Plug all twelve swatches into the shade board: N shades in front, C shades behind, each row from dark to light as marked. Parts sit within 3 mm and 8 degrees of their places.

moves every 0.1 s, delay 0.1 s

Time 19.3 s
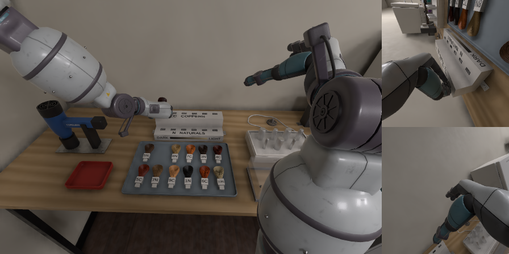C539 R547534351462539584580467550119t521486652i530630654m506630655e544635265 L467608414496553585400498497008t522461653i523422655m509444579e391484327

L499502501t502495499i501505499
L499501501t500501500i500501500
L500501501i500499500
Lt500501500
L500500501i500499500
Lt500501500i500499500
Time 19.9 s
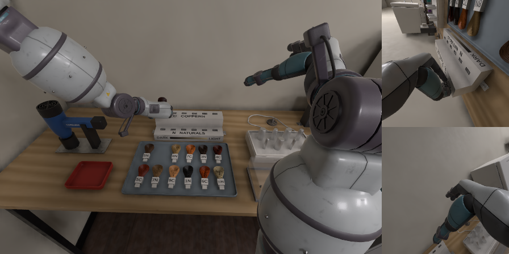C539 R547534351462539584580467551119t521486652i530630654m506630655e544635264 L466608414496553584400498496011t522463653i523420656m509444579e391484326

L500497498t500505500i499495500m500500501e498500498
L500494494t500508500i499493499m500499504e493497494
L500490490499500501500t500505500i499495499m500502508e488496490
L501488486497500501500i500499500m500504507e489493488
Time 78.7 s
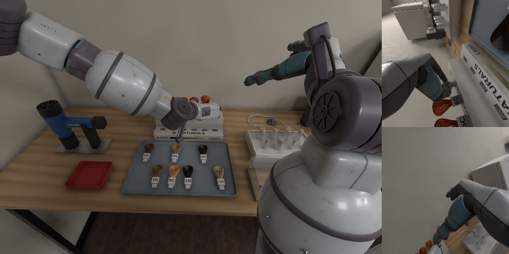C539 R547534351462539584580467551119t521486652i530630654m506630655e544635265 L515604412496542590400504494009t522463652i523423655m509445583e403508343

Lm500500499
Lt501494499i501506499
hold
hold
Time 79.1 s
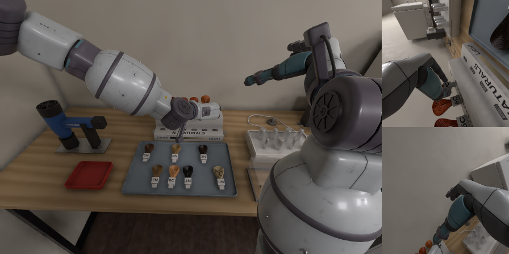C539 R547534351462539584580467551119t521486652i530630654m506630655e544635264 L515604412496543590400504494009t522463653i524423655m509445582e403508343

Li500505499
L500501500
L501503501i501506498
L501505501499499500500m500499499
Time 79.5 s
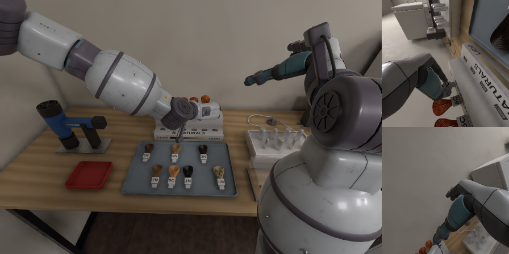C539 R547534351462539584580467551119t521486652i530630654m506630655e544635264 L515604412496543590400504494009t522463653i523423655m509445582e403508343

L501505501
L500505500499499500500
L500505500499499501500t501492498
L500505501t502491498i501508498m500500499
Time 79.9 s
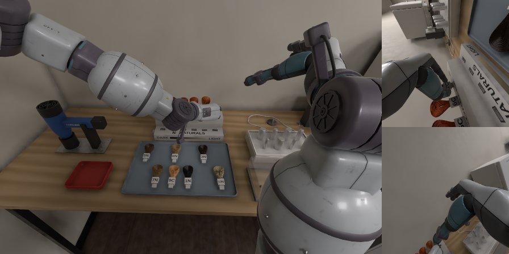C539 R547534351462539584580467551119t521486652i530630654m506630655e544635265 L515606413495544590400504493009t521463653i524424655m509444581e405509344

L500505501499499500500t502490498i501509498m500500498
L500505501499499500500t503489497i502511497
L500505501t503488497i502512497
Lt503487496i502513496
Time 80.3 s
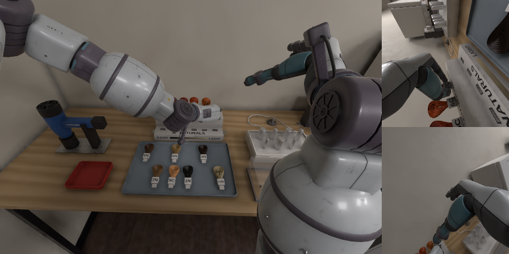C539 R547534351462539584580467551119t521486652i530630654m506630655e544635265 L515607413494544589400504491008t520462653i524424655m509444579e406509344

hold
Li502512496
Lt503487497
Lt503488497i502511497
L500502500t502495499i501505499
L500501500t500500499i500500501
Lt500501500i500499500
hold
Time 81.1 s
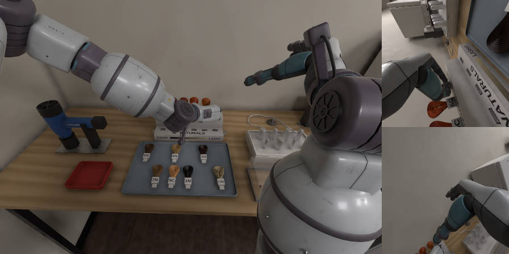C539 R547534351462539584580467551119t521486652i530630654m506630655e544635265 L515607413494544589400503491009t520463653i524423655m509444579e406509344

L500500501t500501500i500499499
L500499500t500502500i499498500
L501496497t501506500i499493500m500500502
L502493493t501506500i499493500m500501507
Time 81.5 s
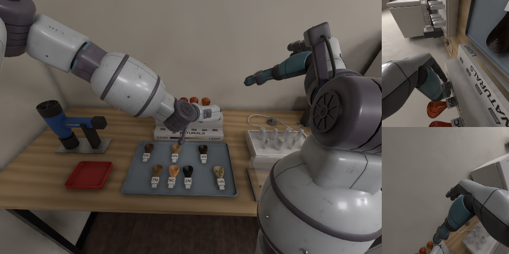C539 R547534351462539584580467551119t521486652i530630654m506630655e544635264 L515608413494545589400503491012t520465653i523422655m509444579e406509344

L502490489499500500500t501503500m499502509
L501488486497500500500m499501509
L496491482492500500500m499500506
L490495478485500501500
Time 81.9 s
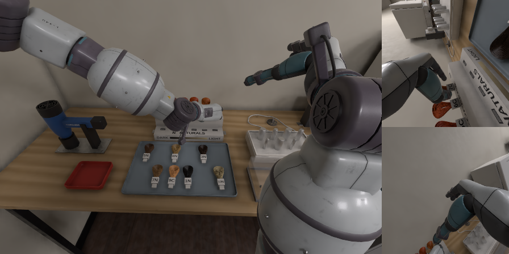C539 R547534351462539584580467551119t521486652i530630654m506630655e544635264 L516604408494546588400503491019t521470653i522414655m509446588e405505343

L483499473478501501500m500499502
L479500468473502501500
L475502462470502501500m500500501e496451475
L474502460468502501500m500500501e509443473
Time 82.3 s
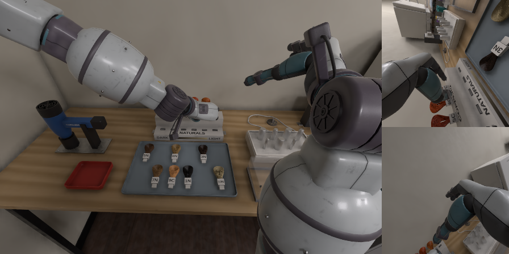C539 R547534351462538584580467551119t521486652i530630654m506630655e544635264 L510604397495569572400500493019t521470653i522414655m508446592e400494336

L474503460468502501500e523441474
L474504462468501501500
L476504467471501501500
L479504472474501501500e530473490
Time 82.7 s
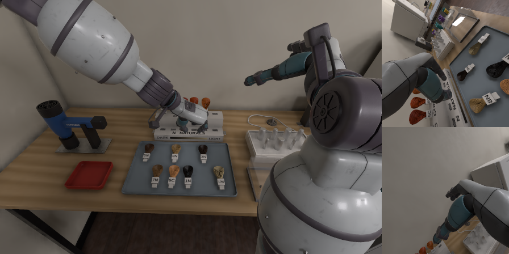C539 R547534351462538584580467551119t521486652i530630654m506630655e544635264 L500607378498593537400498497019t521470653i522414655m508446593e405472326

L480505475476501502500e516489497
L477508471474501502500e505501502
L473510465471502502500e494512507
L473513463469502502500e484524513
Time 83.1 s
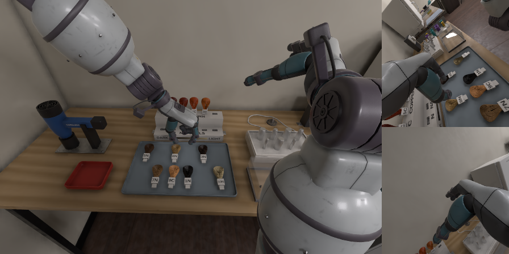C539 R547534351462539584580467551119t521486652i530630654m506630655e544635264 L491609364498600502400498500019t521470653i522414655m508446593e411466324

L474514466469502502500e477535517
L478516472472502501500e477543519
L483517479476502501500e478543517
L491516486484501501500e483538514
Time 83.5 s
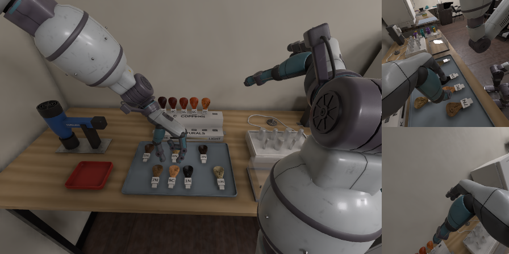C539 R547534351462539584580467551119t521486652i530630654m506630655e544635264 L481614348496592462400498505019t521470653i522414655m508446593e402479329

L496516490491501501500e486531510
L500513494e493520507
L502509496498500500500
L503504499
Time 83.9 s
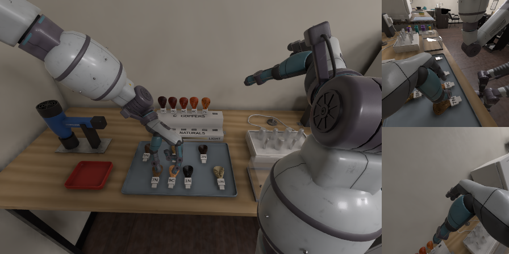C539 R547534351462539584580467551119t521486652i530630654m506630655e544635264 L479620343494585448400498507019t521470653i522414655m508446593e396491333

hold
hold
hold
L503503498
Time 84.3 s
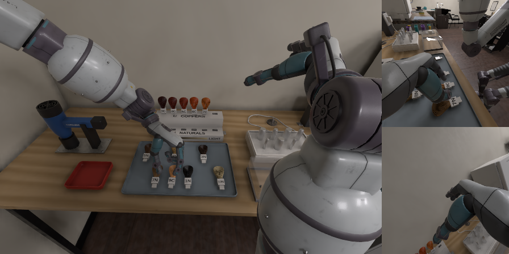C539 R547534351462539584580467551119t521486652i530630654m506630655e544635264 L479621343495585447400498506019t521470653i522414655m508446593e397493334

L506506495
L507509495500501500500
L506509496
L504509498
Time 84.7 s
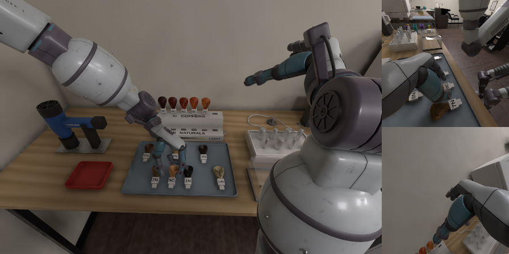C539 R547534351462539584580467551119t521486652i530630654m506630655e544635264 L482624341494585447400498507019t521470653i522414655m508446593e398494336

L501509499
L500510499
L500509500
L500506501
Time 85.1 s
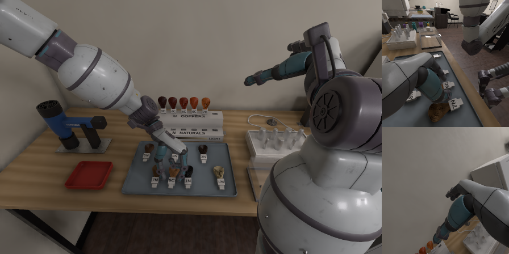C539 R547534351462539584580467551119t521486652i530630654m506630655e544635264 L482628341494584447400498507019t521470653i522414655m508446593e400497337

L500504500
hold
hold
hold
Lt500498500i500502500
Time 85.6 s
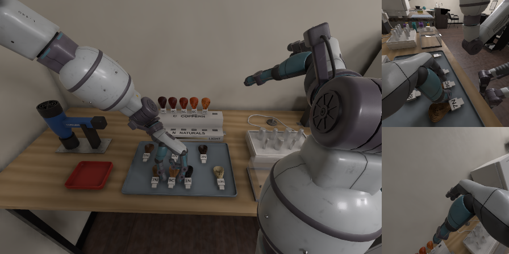C539 R547534351462539584580467551119t521486652i530630654m506630655e544635265 L483629341495585447400498507019t521470653i523415655m508446593e400498338

Lt500496500i500504500
hold
Lt500497500i500505500
Lt500497500i500505500
Li500505500
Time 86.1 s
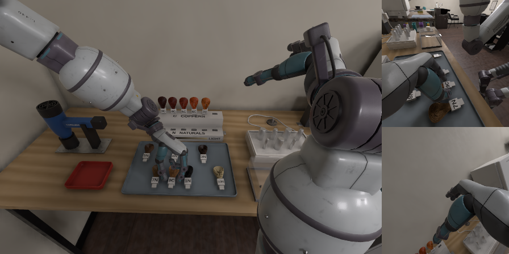C539 R547534351462539584580467551119t521486652i530630654m506630655e544635265 L483629341495585447400499507014t522466653i523417655m508446593e400498338

Lt499497500i500506500
Lt499497501i500506500
Lt500497500i501507499
Lt500498499i501505498
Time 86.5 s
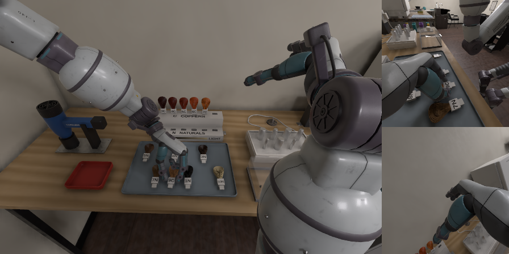C539 R547534351462539584580467551119t521486652i530630654m506630655e544635265 L483628341495585447400499507010t522463653i523421656m508446593e400498338

Lt500494498i501509497m500500497
Lt501489497i502513496m500501496
Lm500500496
Lt500488497m500500496
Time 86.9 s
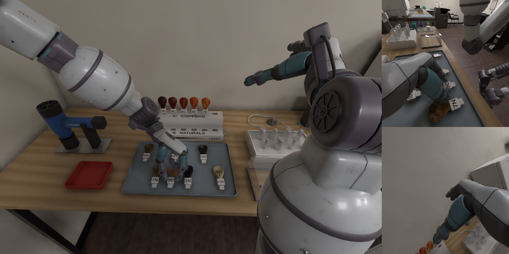C539 R547534351462539584580467551119t521486652i530630654m506630655e544635265 L483629341494585447400498507008t522463653i524423655m508446590e400498338

Lm500500496
Lm500500496
hold
Lm500500496
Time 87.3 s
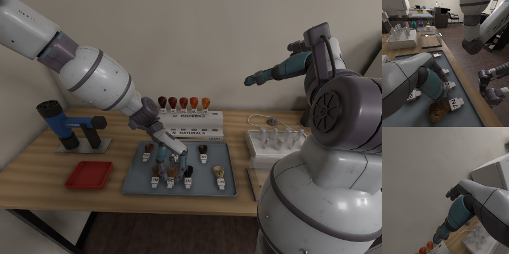C539 R547534351462539584580467551119t521486652i530630654m506630655e544635265 L482629341494585447400498507008t522462653i524424655m509446585e400498338

hold
Lm500500496
hold
Lm500499498
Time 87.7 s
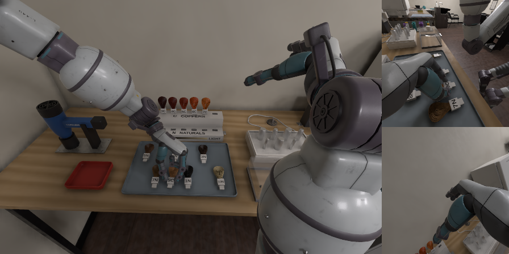C539 R547534351462539584580467551119t521486652i530630654m506630655e544635265 L482629341494585447400498507008t522462653i524424655m509446581e400497338

hold
Le493505499
Le485512498
Le480516497
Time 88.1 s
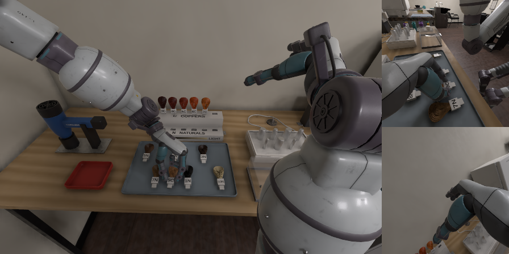C539 R547534351462539584580467551119t521486652i530630654m506630655e544635265 L482629341494585447400498507008t522463653i524424655m509445579e399498338

Le479518497
Le478519496
Le479520496
L500502500e480521496
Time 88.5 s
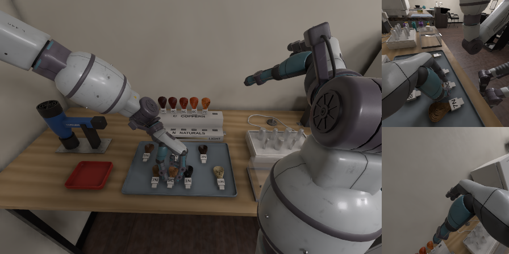C539 R547534351462539584580467551119t521486652i530630654m506630655e544635265 L482629341494585447400498507008t522462653i524424655m509445579e391505337

Le479522495
Le481521495
Le482522495
Le484520495
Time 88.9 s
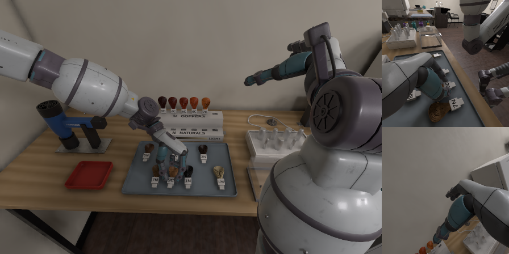C539 R547534351462539584580467551119t521486652i530630654m506630655e544635265 L482629341494585447400497507008t522462653i524424655m509445579e384513335

Le485521495
Le484521494
L500502500e485521494
Le487523495
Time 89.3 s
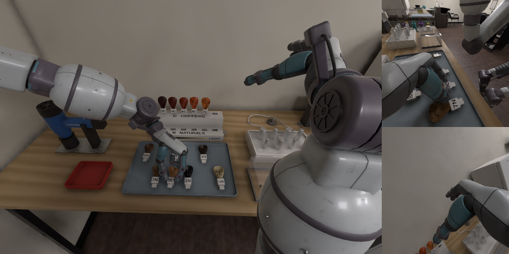C539 R547534351462539584580467551119t521486652i530630654m506630655e544635265 L482629341494585447400497507008t522462653i524424655m509445579e378521333

Le488522495
L501502499501500499500e488520495
Le490521495
Le491521494
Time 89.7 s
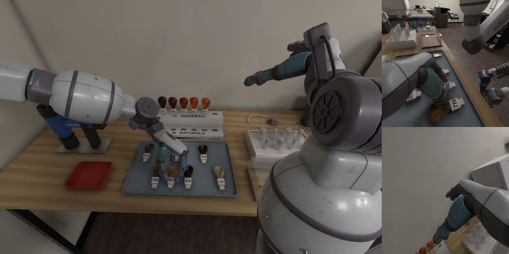C539 R547534351462539584580467551119t521486652i530630654m506630655e544635264 L482629341494585447400498507008t522463653i524424655m509445579e373529331

L500502500e489523493
L499501500e491518494
L500497500e493512495
L500492500e495506496
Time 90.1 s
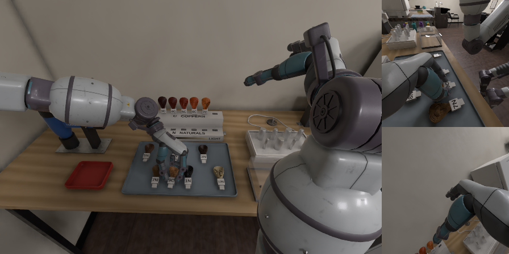C539 R547534351462539584580467551119t521486652i530630654m506630655e544635264 L482628341494585448400498507008t522462653i524424655m509445579e369536328

L500485500501500500500t502490498i501509498m500499499e494499495
L501479501503500500500t502494499i500505499
L506474505509500499500t502495499m500500501
L512470513516499499500
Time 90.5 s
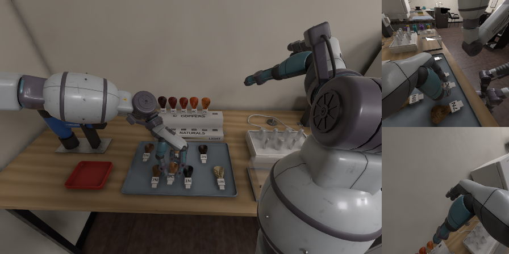C539 R547534351462539584580467551119t521486652i530630654m506630655e544635264 L483622341495587450400498507009t521463653i524423655m509444578e367537326

L520465523522499499500
L527462531527499499500m500500501e503478501
L532463538529498498500t502493498e511478506
L534468541530498498500t501492498i501507498e513478508
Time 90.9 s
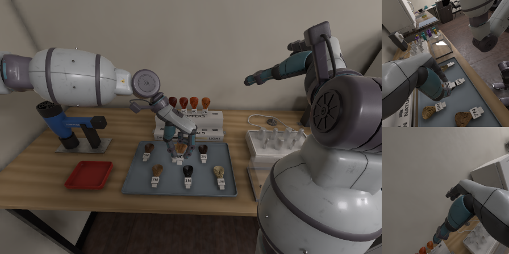C539 R547534351462539584580467551119t521486652i530630654m506630655e544634265 L492607353496598482400497504009t522463653i524423655m509444580e367528325

L533475542530499498500t501491498i501509498m500500499e519478511
L529484537528499498500t501490497i501510497e518482510
L521492526520499498500t502488497i502511497e512489507
L513498516513499499500i502512496e508495505
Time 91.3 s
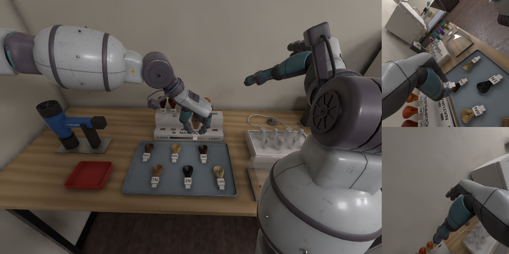C539 R547534351463539584580467550119t521486652i530630654m506630655e544635265 L505598371498598521400498501008t522463653i524424655m509444579e374520330

L508501512510500499500t502487497
L507501511509500499500t501488497i501511497
L508500511508500499500t501492498i500506498m500500499
L510501510508500500500t501494499i500504499e504514506
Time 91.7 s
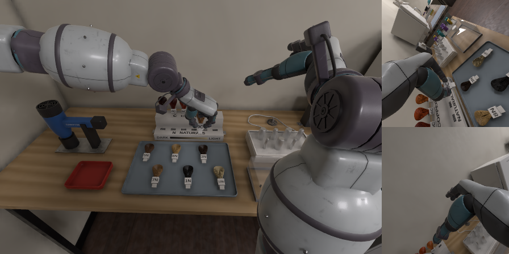C539 R547534351462539584580467551119t521486652i530630654m506630655e544635265 L508597377499594534400499500008t522463653i524424655m509444579e377518332

L510500511509500499500m500500501e500533506
Re500500500 L508501513509499499500i501506499e498543505
Re500500501 L508501515510499499500t501492498i501507498m500500501e501544505
L510500515510500499500t501491498i501509498e505540505
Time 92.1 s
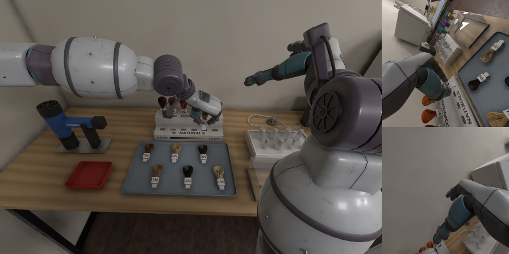C539 R547534351462539584580467551119t521486652i530630654m506630655e544635264 L512597383499589545400499499009t522463653i523423655m509444579e378529334

L511500514510500499500t501490497i501510497m500500499e505535504
L511500514510499499500t502489497i502511497e507530504
L510500515510499499500t502487496i502512496e508523504
L508499515508500500500e508513504
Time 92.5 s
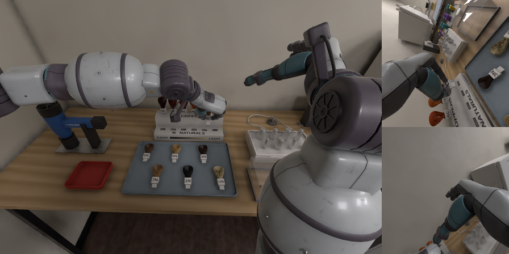C539 R547534351462539584580467551119t521486652i530630654m506630655e544635265 L517597389499582557400500498008t522462653i524424655m509444579e380544336

L505500508505501500500
L502500502t501490497i501509497
Lt501494499i500506499
Lt501495499i500504499
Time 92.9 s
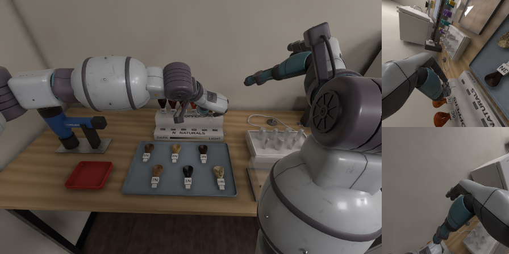C539 R547534351462539584580467551119t521486652i530630654m506630655e544635264 L518597393499579562400500499008t522462653i524424655m509444579e382547337

Lm500500501
hold
L501500500m500500502
L502498499500501500500
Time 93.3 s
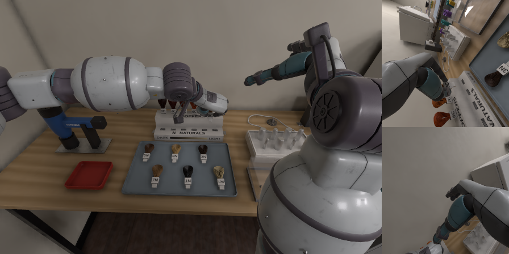C539 R547534351462539584580467551119t521486652i530630654m506630655e544635264 L518597393500579562400500499009t522463653i523423655m509445579e382547337

L503496498500505499500e497490499
L503495497498511496500e492483496
L503493497497515493500i501506499e487478493
L502493497496517489500t501493498i501507498m500500499e485478491
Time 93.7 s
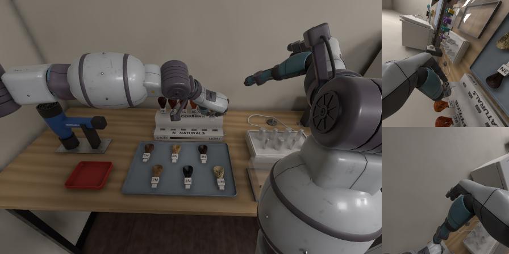C539 R547534351462539584580467551119t521486652i530630654m506630655e544635264 L520595392509579560401504510009t522463653i523423655m509445581e381543337

L502491498497515485500t501491498i501509498e485480490
L503493498499512482500t501490497i501510497e486489490
L503494499500508482500t502488497i502511497m500500499e487500491
L502497499501503482500t502487497i502512497e487511491
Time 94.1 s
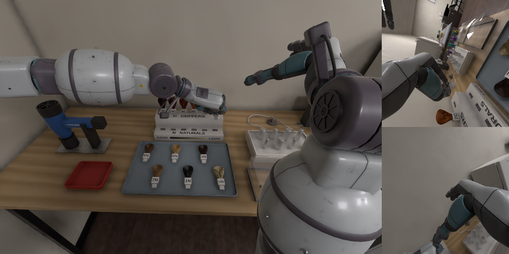C539 R547534351462539584580467551119t521486652i530630654m506630655e544635265 L523592390537575555407525529008t522462653i524424655m509445580e375536333

L502500499502499484500e490510493
L503500500502497489500e500491500
Re500500500 L502502500502497494500e506472503
Re500500500 L500500501502497496500e508466503
